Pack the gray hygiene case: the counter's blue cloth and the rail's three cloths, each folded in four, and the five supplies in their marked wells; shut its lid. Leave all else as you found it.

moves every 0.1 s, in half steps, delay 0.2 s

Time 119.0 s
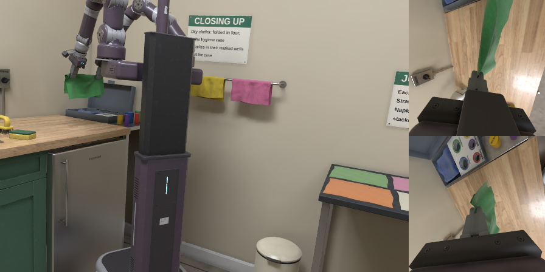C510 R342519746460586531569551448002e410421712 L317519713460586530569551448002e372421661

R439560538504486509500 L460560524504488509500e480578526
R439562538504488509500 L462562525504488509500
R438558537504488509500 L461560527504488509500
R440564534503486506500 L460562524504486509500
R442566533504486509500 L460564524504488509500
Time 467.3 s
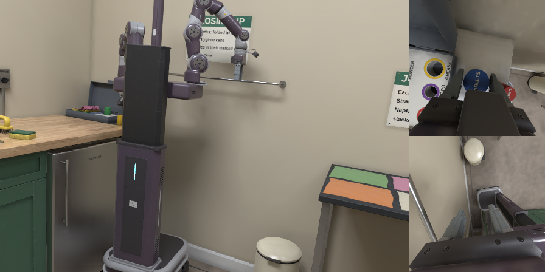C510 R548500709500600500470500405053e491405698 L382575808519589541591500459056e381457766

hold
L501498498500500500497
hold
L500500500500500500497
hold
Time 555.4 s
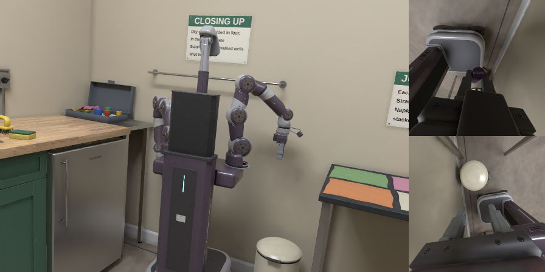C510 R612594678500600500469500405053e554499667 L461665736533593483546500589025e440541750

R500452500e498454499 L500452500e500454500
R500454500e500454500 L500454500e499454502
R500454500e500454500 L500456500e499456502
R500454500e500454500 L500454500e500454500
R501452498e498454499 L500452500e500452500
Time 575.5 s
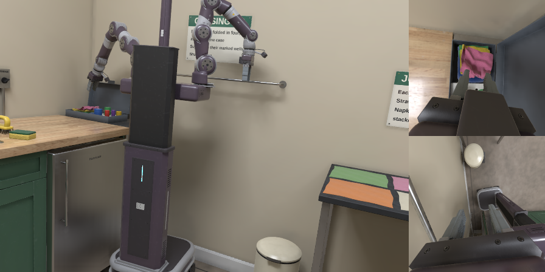C510 R559500703500600500469500405053e502405692 L307538823462587532551491585035e365441769

L498480508506496505500
L499474511505496507500
L499468515507496508500
L501466521511496508500
L504462527514498507500
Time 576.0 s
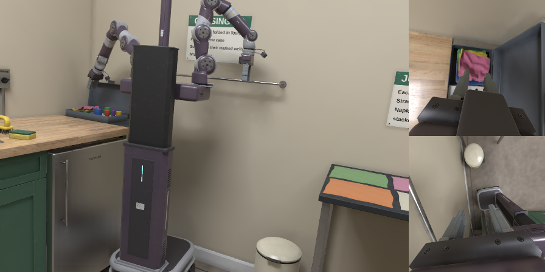C510 R559500703500600500469500405053e502405692 L306533826456583534549490586035e367438769

L509458530515498506500
L513456532515500506500
L518454534518500505500
L526454536520502501500
L533456535519502499500
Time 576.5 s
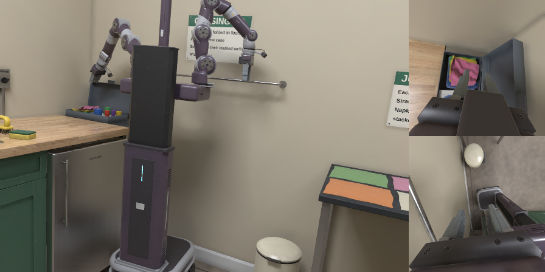C510 R559500703500600500469500405053e502405692 L308523834452576544549481585035e371434769

L539460534518504496500
L543464529515504492500
L546468524512504490500
L547470518510504489500e522482493
L548474512506502489500e522480493
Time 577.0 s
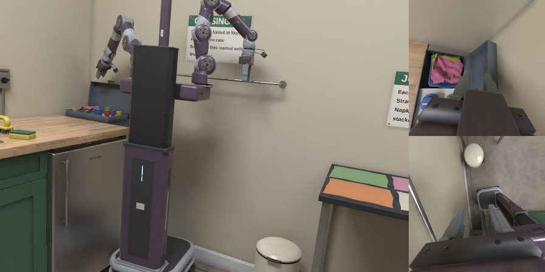C510 R559500703500600500469500405053e502405692 L317514842457571555550468580035e375431768

L549480505502500488500e522480493
L545480501499498488500e520480492
L537488494498498490500e520484492
L529486492499496493500e514486489
L523488490498494495500e515486492
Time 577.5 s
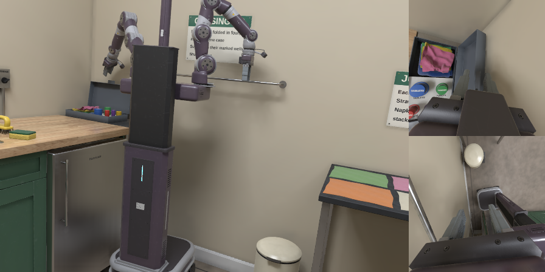C510 R559500703500600500469500405053e502405692 L329509844464574557547461579035e382425766

L517488489497494496500e514488494
L513486489496494498500e513488493
L510488489498492499500e512492495
L507488490497492501500e512492495
L504490493e508494497
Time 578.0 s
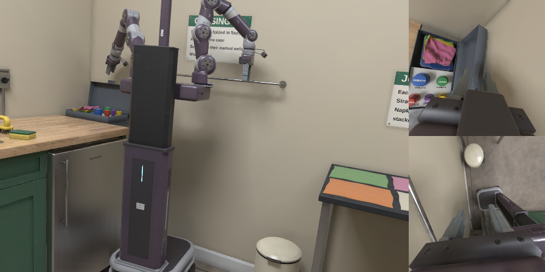C510 R559500703500600500469500405053e502405692 L333506842463576553541462583035e385421764

L503492495499496502500e505496498
Le505498498
L502496496e503500499
Le501498498
Le500498500
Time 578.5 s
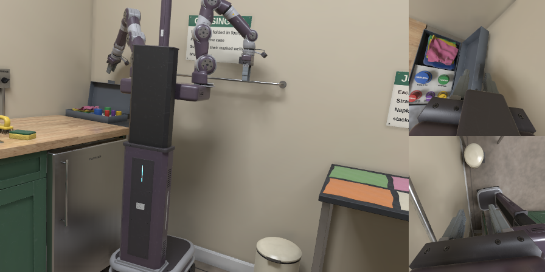C510 R559500703500600500469500405053e502405692 L334505841460576551539463584035e387421763

Le500500500
Le500500500
Le500500500
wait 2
L499502506
L498504517500500500497
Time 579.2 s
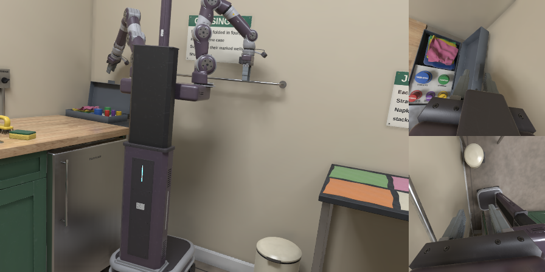C510 R559500703500600500469500405053e502405692 L334505841460576551539463584035e387420763

L495510527
L492514532502500501497
L492516532
L493516530
L496518525
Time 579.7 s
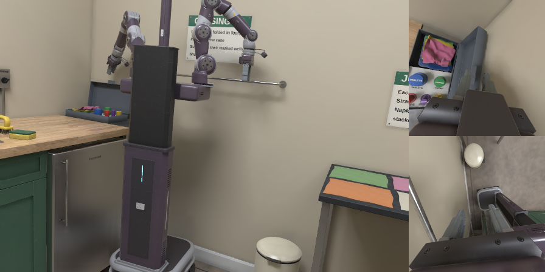C510 R559500703500600500469500405053e502405692 L332508848460576552538463584029e385425769

L497520519500500500495
L497520514
L497522510
L498524504
L501524498
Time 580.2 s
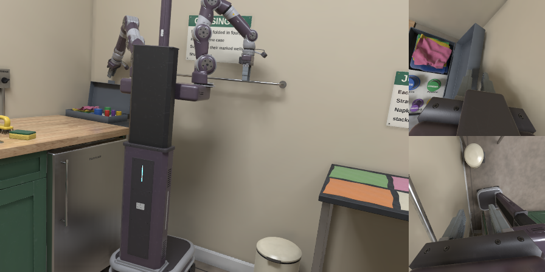C510 R559500703500600500469500405053e502405692 L331514853460576551538463585024e383431774

L500528496501500498500
L501528494
L499524493
L501518494
hold
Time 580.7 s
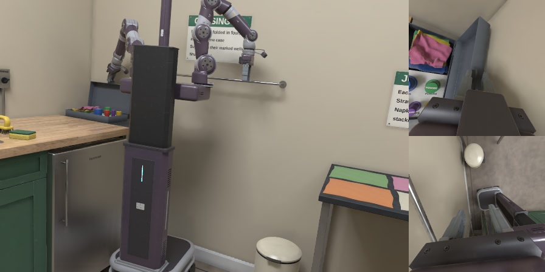C510 R559500703500600500469500405053e502405692 L330521853461576552538462584024e381435776

hold
hold
L501498498
L500498496
L495496488503500499500
L491494482505500498500
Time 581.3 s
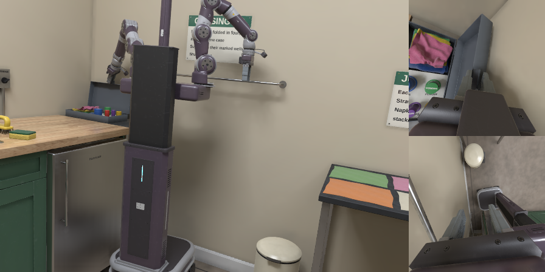C510 R559500703500600500469500405053e502405692 L330523852461576552538462584024e381435776

L497496485
hold
L502498496
hold
hold
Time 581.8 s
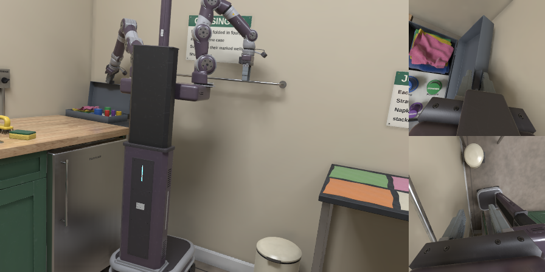C510 R559500703500600500469500405053e502405692 L329522850462575553538460584024e380434774

hold
hold
L496496487503500499497
L489494469508500497500e486486484
L483496455511500497500e483482476
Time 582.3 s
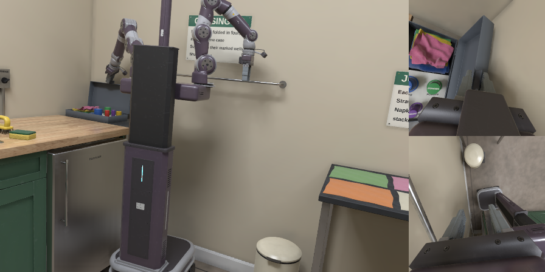C510 R559500703500600500469500405053e502405692 L329522850462575554538460583023e379434774

L476498447513498496500e479482471
L477500445513498496500e477488470
L480502451512500495500e477492475
L479504453512500495497e475496474
L481508454512500495500e474500475
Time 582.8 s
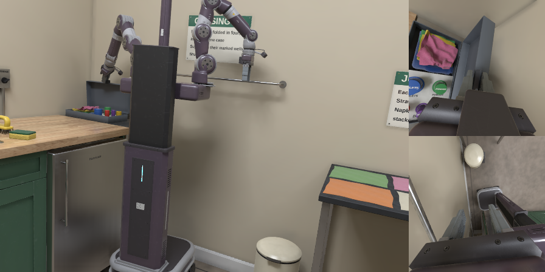C510 R559500703500600500469500405053e502404692 L324522838465571561535449579021e374430767

L481510454512500495500e472504476
L481512454512500495500e471506478
L482514457512500495500e468510479
L482518457512500495500e466514478
L481518459512500495497e465516480
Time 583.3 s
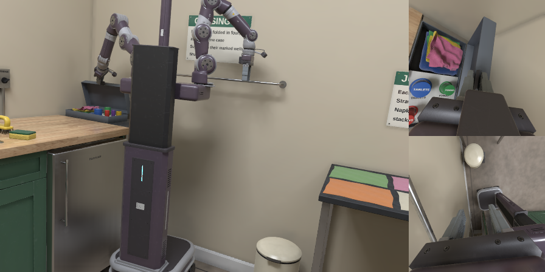C510 R559500703500600500469500405053e502405692 L318526826468565569533440573018e367431761

L484522458510500494500e464520479
L485524460512500495500e464522479
L485526460512500495500e464526479
L485528463512500495500e462530478
L485528463512500495500e462534478
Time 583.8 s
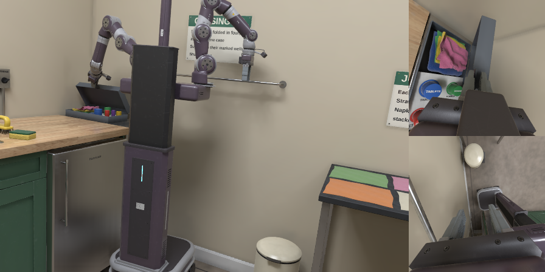C510 R559500703500600500469500405053e502405692 L314532815471559575530431566015e357436755

L486532466512500495500e461538480
L487532468512498495500e461542480
L489534469513498493500e462544478
L491536470513500493500e463548476
L491534475511500497500e468546479
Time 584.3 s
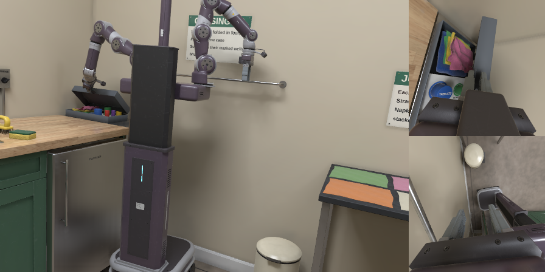C510 R559500703500600500469500405053e502405692 L310541807474552581526423558015e347446749

L494526481508500497500e477536484
L498516487505500498500e488524489
Le494510495
Le498502499
Le500500500
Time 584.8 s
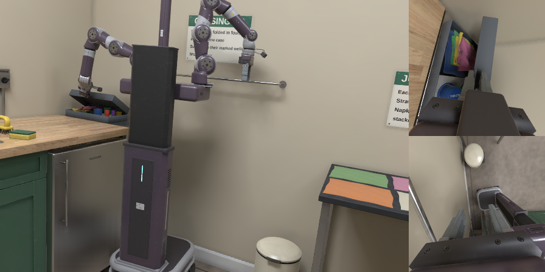C510 R558500703500600500469500405053e502405692 L308547802476547585524418553015e342454746

Le500502500
Le500500500
Le500500500
Le500500500
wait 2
L500504496503500499500
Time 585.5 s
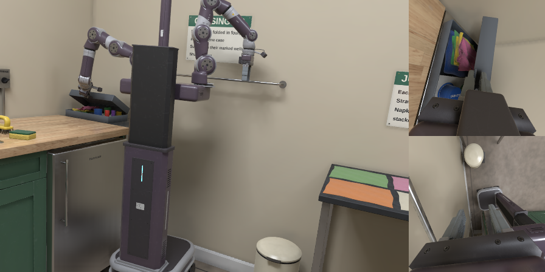C510 R558500703500600500469500405053e502405692 L308547802476548585524418553015e342454746

L498510490505500498500
L495518484506500497500
L494522481506500497500
L493526483508500497500
L495528484508498497500
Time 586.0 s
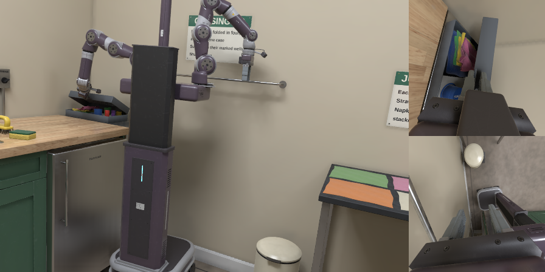C510 R558500703500600500469500405053e502405692 L306551800477545586522416549015e339459743

L497530485509500496500
L498530487509500496500
L498530490509500496500
L498532490509498496500
L497532492508498497500
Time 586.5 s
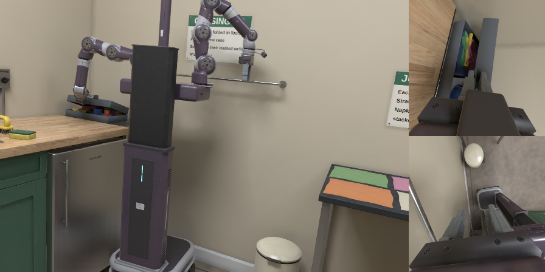C510 R558500703500600500469500405053e502405692 L305559796478538590519411543015e335471739

L499532493508500497500
L501532494509500496500
L501532494509500496500
L500526496508500497500
L501518498
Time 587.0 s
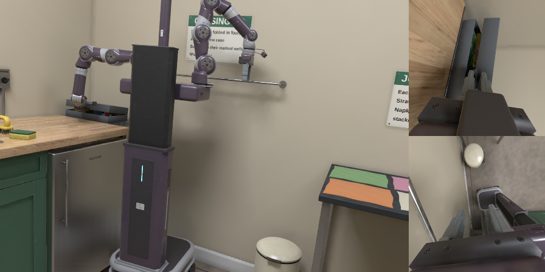C510 R558500703500600500469500405053e502405692 L304568794479532593516408535015e334484737

L502508501
hold
hold
hold
hold
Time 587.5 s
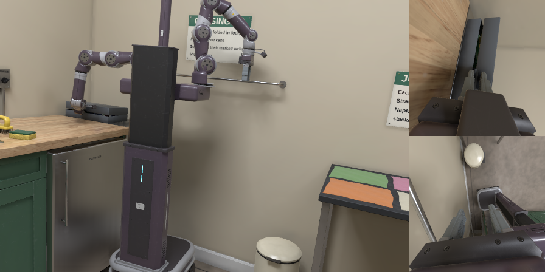C510 R558500703500600500469500405053e502405692 L304571794480530593515407534015e334487736

hold
L502498501
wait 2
L502500501
L502504501
L503506499497500501500
L503508499495500502500
L504510502494500503500
L504510502494500503500
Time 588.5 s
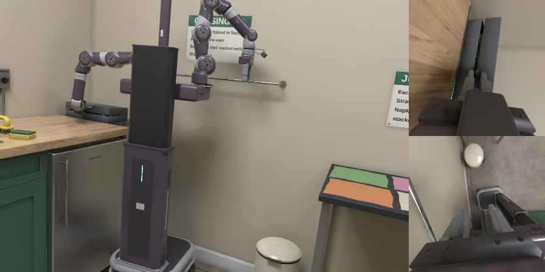C510 R558500703500600500469500405053e502405692 L304572794479531593515407535015e334488736

L504510500
L504510502496500500500
hold
hold
L504508502
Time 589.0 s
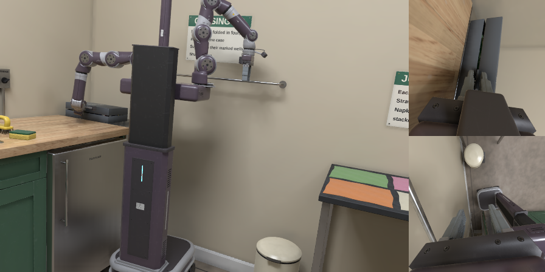C510 R559500703500600500469500405053e502405692 L304574794479534592517409537016e334488737

L504510502
L504512502
hold
hold
L505508503
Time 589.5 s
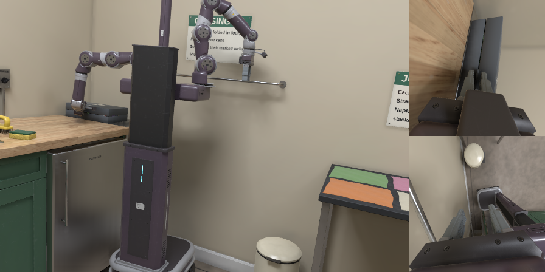C510 R559500703500600500469500405053e502405692 L304575794479534592517409537016e334489737

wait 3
L505508503
L505510503
L505512503
hold
hold
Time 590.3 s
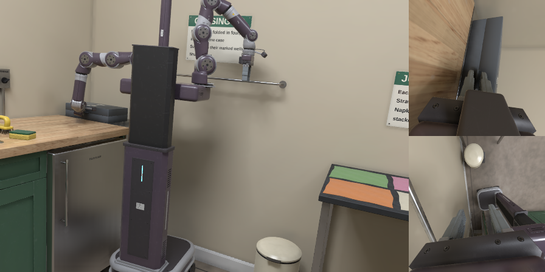C510 R559500703500600500469500405053e502405692 L303575794479533592517409537017e334490737

hold
L505506503
L505502503
L505496503
L505492503
L504488502
L503488499
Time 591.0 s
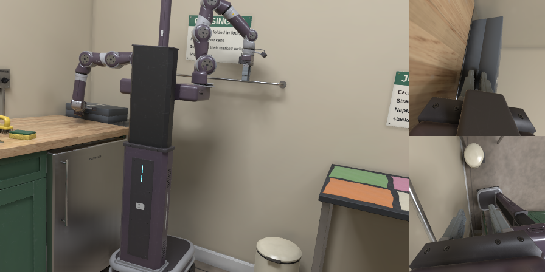C510 R558500703500600500469500405053e502405692 L304575794479534592517409538015e334488737

L503492499
hold
hold
L496496487502500501506
L490498472502500501519
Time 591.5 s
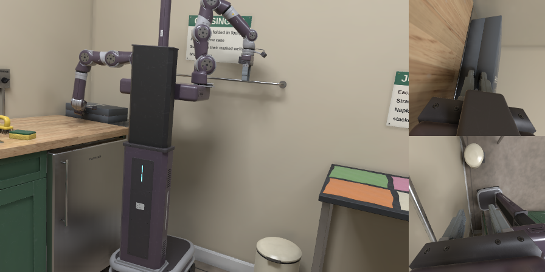C510 R558500703500600500469500405053e502405692 L304574795479535591517409539016e334487737

L487492455
L487482448500500500511
L494468452497500501500
L506456463495500502504
L513450475491500504500
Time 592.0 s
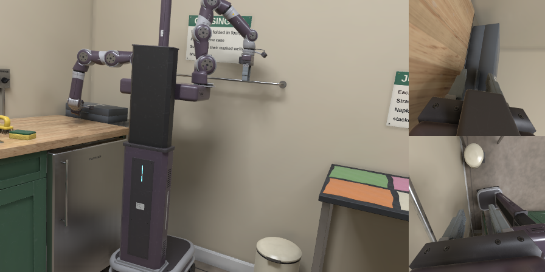C510 R558500703500600500469500405053e502405692 L301571785479534591517409538046e333484729

L516448481487500507505
L519448485486500506500
L521446486486502506504
L523444487485502508500
L523442487485502508504
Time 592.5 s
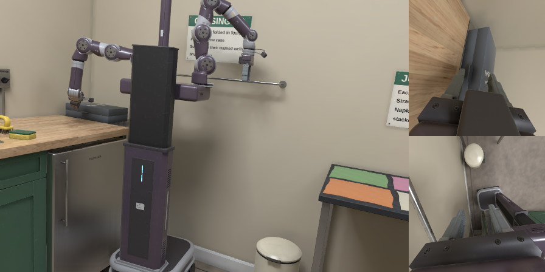C510 R559500703500600500469500405053e502405692 L303560779476541588520414546055e334469726

L524438488486502506500
L524436488486500506504
L526432489483500507500
L528432490485502508500
L523442491488502505500
